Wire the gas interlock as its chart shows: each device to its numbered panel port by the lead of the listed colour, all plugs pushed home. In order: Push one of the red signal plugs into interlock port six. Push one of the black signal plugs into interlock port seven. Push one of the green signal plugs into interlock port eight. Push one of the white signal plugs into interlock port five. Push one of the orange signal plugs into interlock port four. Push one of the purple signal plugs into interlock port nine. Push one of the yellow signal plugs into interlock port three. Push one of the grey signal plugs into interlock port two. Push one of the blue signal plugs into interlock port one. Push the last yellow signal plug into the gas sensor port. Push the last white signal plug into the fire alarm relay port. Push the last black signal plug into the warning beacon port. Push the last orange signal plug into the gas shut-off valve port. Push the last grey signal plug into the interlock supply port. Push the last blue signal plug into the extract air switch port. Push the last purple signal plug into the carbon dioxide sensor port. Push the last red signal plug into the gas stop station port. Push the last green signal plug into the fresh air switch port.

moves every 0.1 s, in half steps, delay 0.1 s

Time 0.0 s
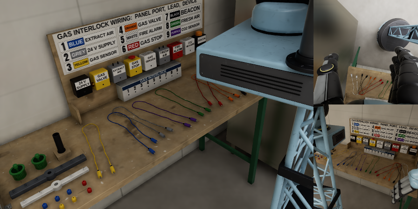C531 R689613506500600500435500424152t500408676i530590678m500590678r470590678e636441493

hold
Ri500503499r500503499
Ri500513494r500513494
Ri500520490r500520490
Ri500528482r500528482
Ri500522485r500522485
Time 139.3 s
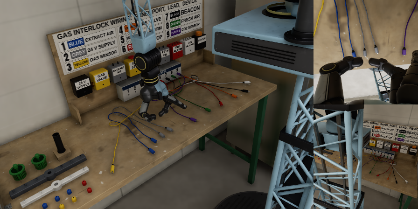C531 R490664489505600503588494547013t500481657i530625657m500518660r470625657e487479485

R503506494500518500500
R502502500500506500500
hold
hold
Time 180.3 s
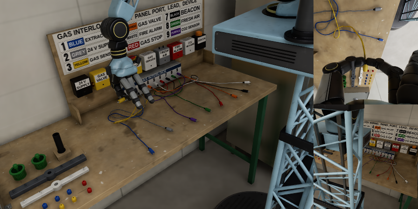C531 R463630486501599487562490423000t500486658i530625656m500509660r470624657e525470537

R553476616498546498500e586468546
R553482618500546498500e586476542
R553490618498546498500e582484540
R551494619498546498500e577490539
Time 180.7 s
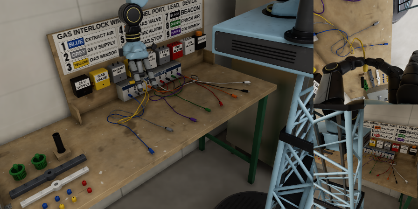C531 R472626507498599486536488407000t500486658i530625656m500509660r470624657e539465544

R549502619498546498500e573496537
R549508619500546498500e569504536
R547514619500546498500e565510534
R545518617498548500500e560516533
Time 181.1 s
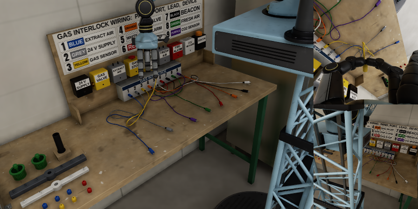C531 R482626533494599486502486401000t500486658i530625656m500509660r470624657e555464553

R543526618498550500500
R541532618498552500500
R536542614500554500500
R534550613500556500500
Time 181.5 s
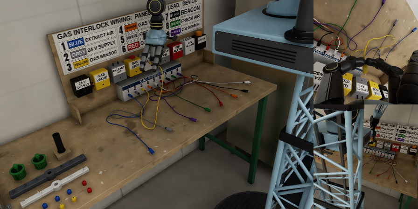C531 R492632561489599487462484409000t500487658i530625656m500509660r470624657e569471561

R525556602500554502500
R517560591500546502500
R510556569500528500500
R502548548
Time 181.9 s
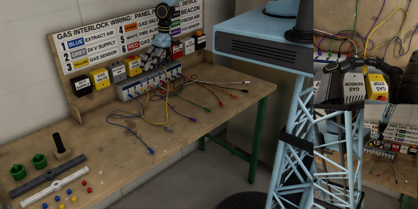C531 R497642580485598490434483427000t500487658i530625656m500509660r470624657e571480566

R493532529
R488520516
R487512508
R489508505
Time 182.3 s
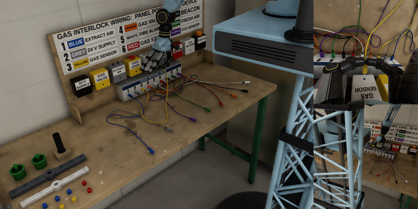C531 R496650588485598491431483430000t500487658i530625656m500509660r470624657e571488569

R493504505
R496504502
hold
hold
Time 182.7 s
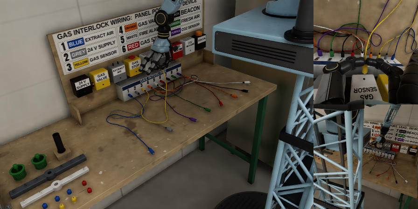C531 R495652589485598491431483430000t500487658i530625656m500509660r470624657e569490569

hold
R495502505
R487504510
R482506516
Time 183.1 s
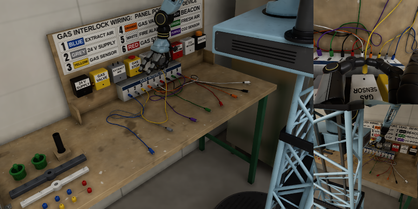C531 R493652590485598491431483430000t500487658i530625656m500509660r470624657e569491569

R480506521
R484506518
R488506514
R489504509
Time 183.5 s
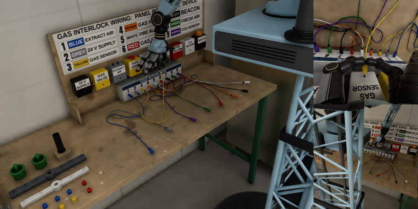C531 R490654593485598491431483430000t500487658i530625656m500509660r470624657e568495570

R493504505
R495504505
R495504505
R495502505
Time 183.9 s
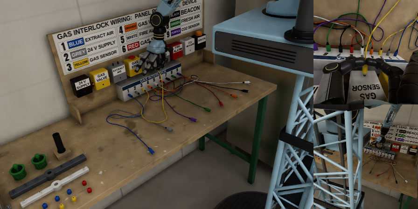C531 R488655595485598491431483430000t500487658i530625656m500509660r470624657e567497570

hold
R498498500
hold
hold
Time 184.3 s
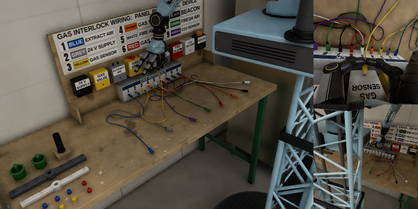C531 R488655595485598491431483430000t500487658i530625656m500509660r470624657e566497570

hold
R498492500
R496484498
R496482498
